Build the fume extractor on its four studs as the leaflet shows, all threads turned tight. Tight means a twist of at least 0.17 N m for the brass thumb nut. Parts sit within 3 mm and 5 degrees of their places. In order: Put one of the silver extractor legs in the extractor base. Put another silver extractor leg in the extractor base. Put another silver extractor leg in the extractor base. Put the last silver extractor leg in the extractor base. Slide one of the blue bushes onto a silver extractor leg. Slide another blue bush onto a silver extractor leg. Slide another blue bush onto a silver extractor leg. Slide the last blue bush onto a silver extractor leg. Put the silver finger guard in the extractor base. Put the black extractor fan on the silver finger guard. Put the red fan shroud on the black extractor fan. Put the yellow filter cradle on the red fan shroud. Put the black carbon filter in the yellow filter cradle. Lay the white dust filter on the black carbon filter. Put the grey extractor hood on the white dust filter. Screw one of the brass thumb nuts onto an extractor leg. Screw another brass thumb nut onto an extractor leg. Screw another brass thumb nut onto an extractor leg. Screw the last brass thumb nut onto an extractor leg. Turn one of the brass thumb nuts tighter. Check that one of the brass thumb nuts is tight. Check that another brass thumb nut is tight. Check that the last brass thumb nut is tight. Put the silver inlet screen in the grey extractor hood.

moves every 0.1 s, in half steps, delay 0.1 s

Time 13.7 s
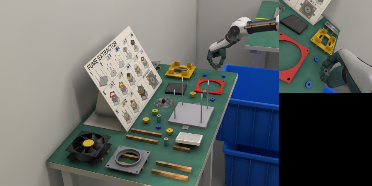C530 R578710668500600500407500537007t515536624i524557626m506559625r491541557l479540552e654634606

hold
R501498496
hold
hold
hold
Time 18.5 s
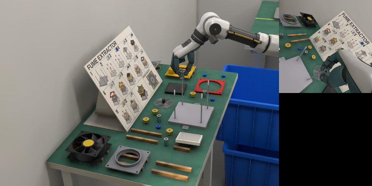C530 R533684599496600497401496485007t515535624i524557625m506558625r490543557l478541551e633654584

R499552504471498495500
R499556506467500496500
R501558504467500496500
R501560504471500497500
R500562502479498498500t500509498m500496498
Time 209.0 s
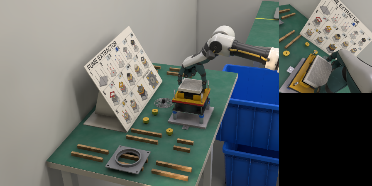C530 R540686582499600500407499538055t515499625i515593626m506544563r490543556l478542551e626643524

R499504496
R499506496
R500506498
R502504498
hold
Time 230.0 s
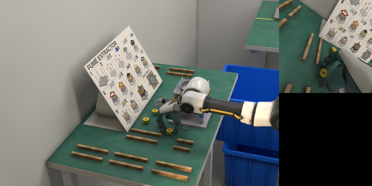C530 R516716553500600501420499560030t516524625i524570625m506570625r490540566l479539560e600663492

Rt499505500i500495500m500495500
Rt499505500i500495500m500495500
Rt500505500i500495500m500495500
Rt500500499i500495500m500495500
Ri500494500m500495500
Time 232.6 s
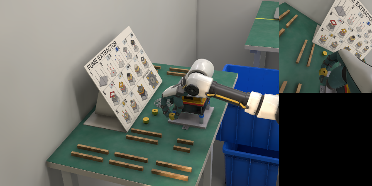C530 R521695554499600501420499560016t515532624i524563625m506562625r490543556l478541551e610662499

R567416525502500500500
R576428529502500500500
R579444533
R579460535500500502500
R564484527
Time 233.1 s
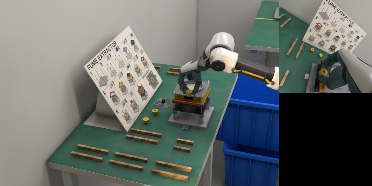C530 R540677562498600503420497559016t515532624i524563625m506562625r490543556l478541551e637647520

R542508517
R520514509
R507508503
R500500498502500500500
hold
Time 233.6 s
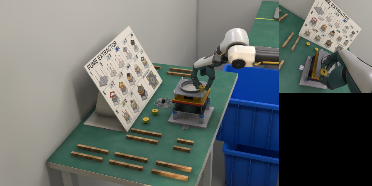C530 R548679565497600503420496559016t515532624i524563625m506562625r490543556l478541551e646638524

hold
R498500498
R496502499502500502500
R496504499
hold
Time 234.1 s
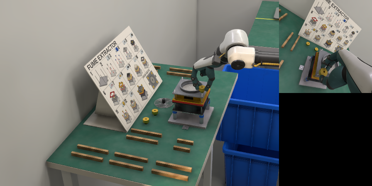C530 R547680565497600504420495559016t515532624i524563625m506562625r490543556l478541551e645640523

R500502498
R500504498
R500506498
R500506498
R500506498
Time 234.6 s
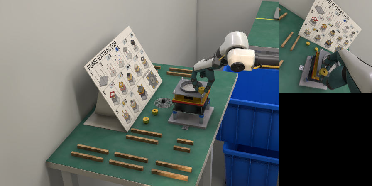C530 R547681565497600504420495559016t515532624i524563625m506562625r490543556l478541551e645641522

R500506498
hold
hold
R500502498
R500498498
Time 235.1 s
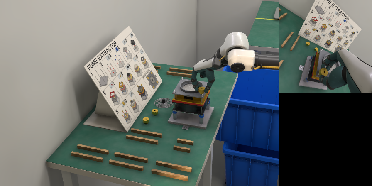C530 R547681565496600505420494559016t515532624i524563625m506562625r490543556l478541551e645641522

R500494498
R499492496
hold
hold
hold
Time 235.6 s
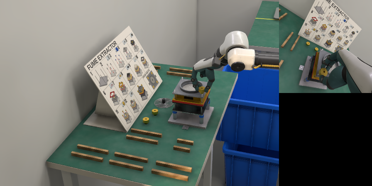C530 R548680565497600504420495559016t515532624i524563625m506562625r490543556l478541551e645640523

hold
R498496498
hold
R498496498
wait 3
R500498498500500498500t503515496i498490497m499491497
R499498496499500496500
R497500496499500496500
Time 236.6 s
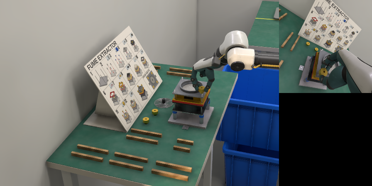C530 R547680565498600504420496559016t515531624i524562625m506561625r490543556l478541551e644641523

R498502498t501516495m500493497
R500504498
R500506498
R500504498
R500500498
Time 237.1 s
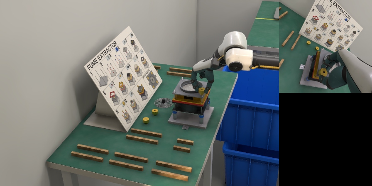C530 R547682565499600504420497559016t516531625i524562625m505561625r490543556l478541551e643643521

hold
hold
R500500498
R500504498
R499504496
R498502498500508500500
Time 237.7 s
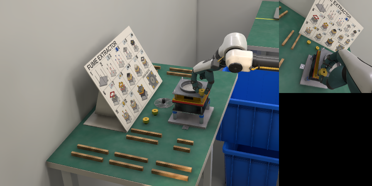C530 R547683565499600504420497559016t516531624i524562625m505561625r490543556l478541551e643643521

R500502498500544500500
R500502498500584500500
R498502498500608498500
R498502498500616498500
R497500496500616498500t500516495m500494497
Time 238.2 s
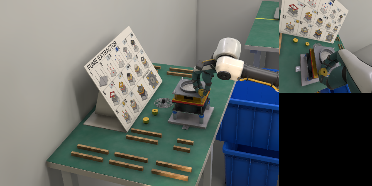C530 R547683565501600503476497597016t515531624i524562625m505561625r490543556l478541551e621660505

R500500498500616498500
R500500498500614498500
R499500496501606496500
R499500496501570496500
Rt504516495
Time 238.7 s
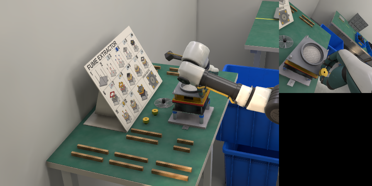C530 R547683565503600501557497582015t513531624i524562625m505562625r490543556l478541551e593657498

R503498495500506500500
hold
hold
Rt501508498i499495499m500496499
Rt499500500i500499500m500500501
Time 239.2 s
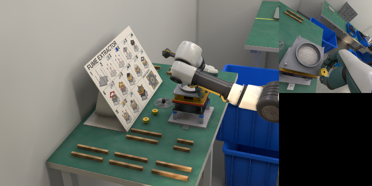C530 R547683565504600501562497578016t514531624i524562626m505562625r490543556l478541551e592657498

Rt499498500i500502500m500502500
R502500498t500496500i500504500m500504500
Rt500490500i500511500m500511500r500499502l500499501
Rt501489500i500512500m500513500r500497503l501497503
Rt501492500i499508500m501508500r500498506l501498505
Rt501497500i499502500r500499504l500499503
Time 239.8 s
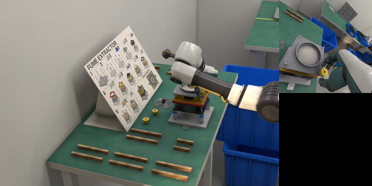C530 R547684565504600501562497578040t514519624i524575626m506575625r490540559l479539554e592657498

Rl500500502
Rr500500502l500501503
R500494498500488502500
R498492500499466506500r500500502l500501503
R500492510499454506500r500500502l500500502
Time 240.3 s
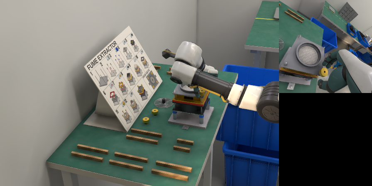C530 R547683565503600501557498582040t514519624i523574626m506575625r490541563l478540558e595658499

R499494527502458502500r500500502
R496496535506466499500r500500502l501499501
R494498536504470499500
R502498532502472500500t501504500
R509498529502472500500t500507499r500500501
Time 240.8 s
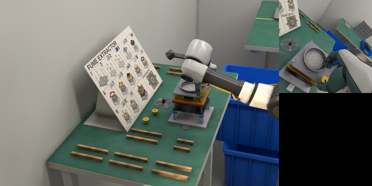C530 R545683572501600503527497596046t516513625i523574626m506575625r490541565l479539560e603658503

R516496522502470502500t498509499
R522496508500470502500t495509499
R523498492500470500500
R517498479500470500500t493501500
R509498468500468500500t494497500
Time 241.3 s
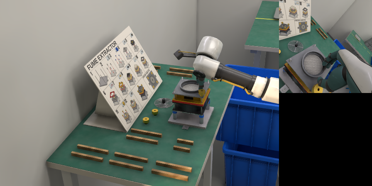C530 R549683575500600504498496600032t516527623i523574626m506575625r490540566l479539560e616658508

R500498464500470500500t495494501
R489500463500470500500t498491501
R480500469500470500500t502490501
R474498478500470500500t504490501
R468498489500470500500t507494501
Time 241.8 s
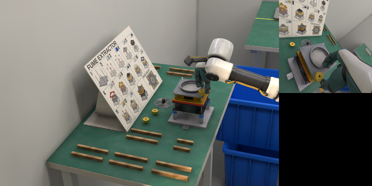C530 R547683568499600504471496596042t510518624i523574626m506575625r490540566l479539560e623659507

R466496504500470500500t506498501
R470498513500472500500t505500501
R479496522500472502500t503503500
R488498524500470502500t501506500
R498496523500470500500t498508499
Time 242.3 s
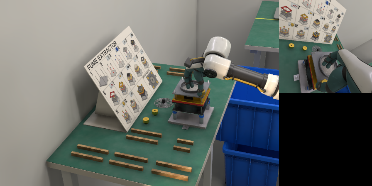C530 R540683571498600503449496586047t520513625i523574626m506575625r490540566l479539560e622656511

R507498515500470500500t495507499
R517498507500470500500t493505499
R526498495500470500500t492502500
R527498483500470500500t492498500
R526500473500470500500t493494501
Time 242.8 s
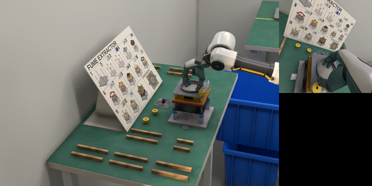C530 R542682574497600503429496570032t517527623i523574626m506575625r490540566l479539560e633648519

R518500464500470500500t496490501
R507500460500470500500t500488502
R500500467498476500500t503490501
R497498482t506494501
Rt504499500
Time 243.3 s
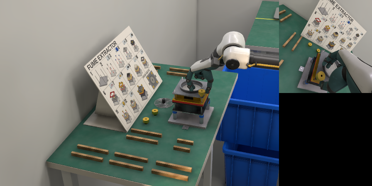C530 R545683567496600502414496551043t511517624i523574626m506575625r490540566l479539560e642642522

Rt503503500
hold
hold
Rt501504500
R493496493502492500500
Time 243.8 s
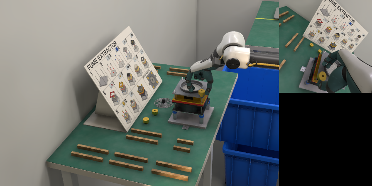C530 R545683567496600501414496551043t515517625i523574626m506575625r490540566l479539560e642642522

R483496485502482500500
R473498484500474500500t501504499
R466498492500470500500t501505499
R465496500500470500500t500506499
R469496508500470500500t499509499
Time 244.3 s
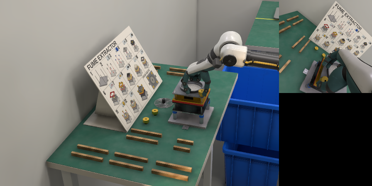C530 R539683564496600501405496531044t518515625i523574626m506575625r490540566l479539560e635645522

R478496514500470500500t496509499
R491498518502470500500t495507499
R507498517502468500500t494503500
R518496509500470500500t498498500
R527494501500470500500t499495501
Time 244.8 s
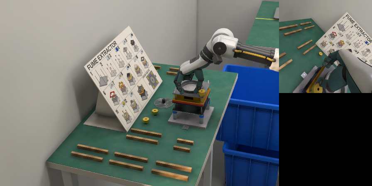C530 R537683568496600500400496505034t514526623i523574626m506575625r490540566l479539560e630641526

R531496492500470500500t501494501
R534498484500470500500t501491502
R530500476500470500500t503489502
R521500468498470500500t506489501
R506496462498470500500t508494501
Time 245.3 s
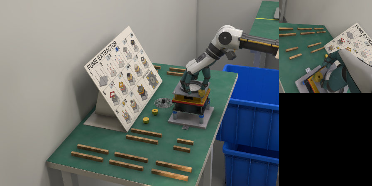C530 R544683566496600500402496480041t510518625i523574626m506575625r490540566l479539560e636634530

R492496465500472498500t506498500
R481496471500472498500t503501500
R476498480500470500500t499504500
R473498486500470500500t498506499
R475498496500470500500t495507499
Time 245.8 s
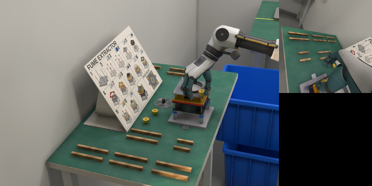C530 R540683558497600498412496453045t521515625i523574626m506575625r490540566l479539560e626639527

R481496505500470500500t493506499
R491496516502470500500t490505499
R504498522502470500500t491501500
R518498521502470500500t493498500
R527498518500470500500t497496501
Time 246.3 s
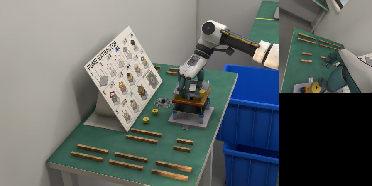C530 R538683561497600498425496434035t512525623i523574626m506575625r490540566l479539560e613639527

R534496510500470500500t500494501
R535496500500470500500t502494501
R530496497502476498500t504496501
R525496504505488495500t505498500
R516496507t504500500
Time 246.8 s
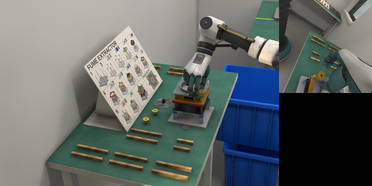C530 R546683564498600498443497418041t512518625i523574626m506575625r490540566l479539560e611637528

R507496505504500497500t502501500
hold
hold
hold
R501496496
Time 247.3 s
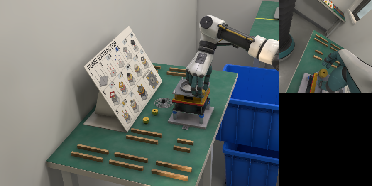C530 R547683565500600500444500417041t515519625i523574626m506575625r490540566l479539560e611637528

R501494496t500501500i500499500
R502480498m500499500
R502466498
R502454498t500501500
R501452496
R501466496
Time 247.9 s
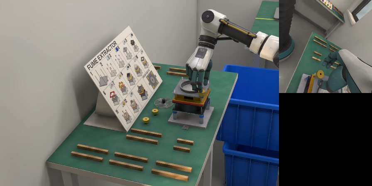C530 R547675565500600500444500417039t515520625i523573626m506574625r490540566l479539560e612634530

R502484498
hold
hold
hold
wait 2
R503496495
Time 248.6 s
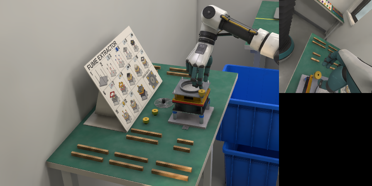C530 R547674565500600500444500417038t515520625i523573626m506574625r490540566l479539560e613634531

hold
hold
hold
B502498497
B509491490
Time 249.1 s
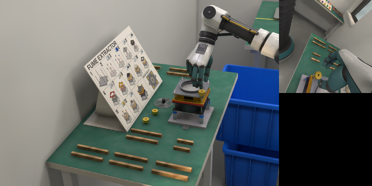C530 R548673566500600500443500418038t515520625i523573626m506574625r490540566l479539560e613634531

B519482479
B528473469
B534466462
B538461457
B539459455
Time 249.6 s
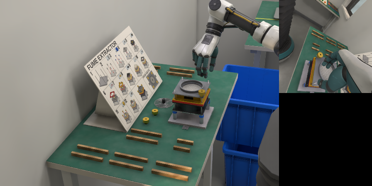C530 R557674592500600500434500425038t515520625i523573626m506574625r490540566l479539560e618634550

B539460455
B535465460
B529470466
B521478475
B513488485
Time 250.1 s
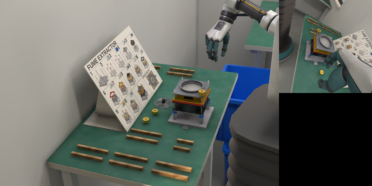C530 R573674622500600499424499435038t515520625i523573626m506574625r490540566l479539560e629634571

hold
hold
hold
hold
hold
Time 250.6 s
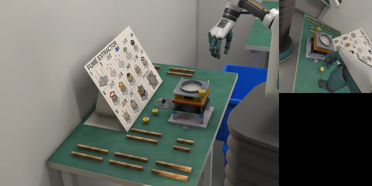C530 R575673621500600500423500436038t515520625i523573626m506574625r490540566l479539560e629634572

hold
hold
hold
hold
hold
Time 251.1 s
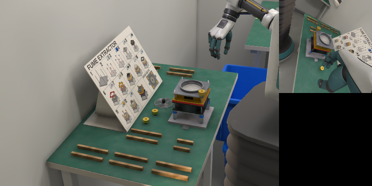C530 R574674623500600500423500436038t515520625i523573626m506574625r490540566l479539560e629634572

R485518495500518500500
R466540494500536500500
R454556490500548500500
R450560491502552500500
R449562489502554500500
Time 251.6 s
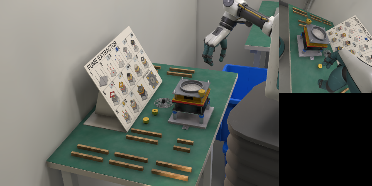C530 R566685622500600500408500462038t515520625i523573626m506574625r490540566l479539560e630640567

R449562489502554502500
R449560489500554502500
R450562491500554500500
R448562491502554500500
R450562491502552500500
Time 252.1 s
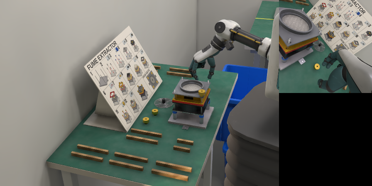C530 R553701620500600499400500509038t515520625i523573626m506574625r490540566l479539560e624653556

R454556490502548500500
R462544492502540500500
R477524494502524500500
hold
hold
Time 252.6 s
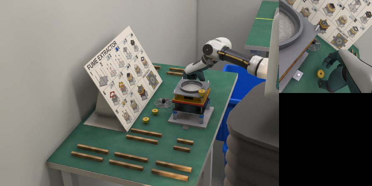C530 R545711618500600500407500536038t515520625i523573626m506574625r490540566l479539560e615659547

hold
hold
R500508500
R500518500
R498520498
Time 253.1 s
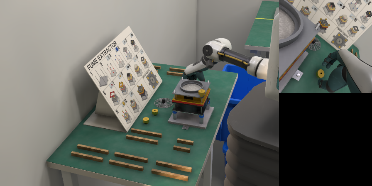C530 R545713619500600500407500536038t515520625i523573626m506574625r490540566l479539560e615659547

R500514498
R500510498502502500500
R500506498
R501502496500500500500
hold
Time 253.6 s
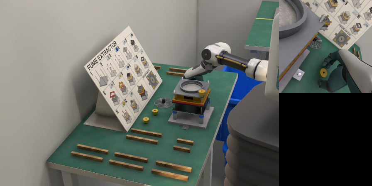C530 R545717619500600500407500537038t515520625i523573626m506574625r490540566l479539560e614659547

hold
Rt500505500i500494500m500495500
hold
Rt500505500i500494500m500495500
Rt500505500i500494500m500495500
Rt500505500i500494500m500495500
